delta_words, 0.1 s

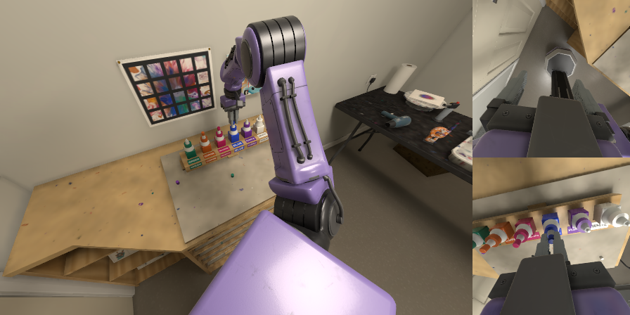R -14 432 607, 0 100 0, 88 0 47, 12. L -368 250 -46, 0 100 0, 62 0 79, 94. Base. Head -52 48. Camera 1479, 0 75 66, 100 0 0

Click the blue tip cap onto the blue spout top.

R down 6 near 1 close 12 L near 1 B500500500
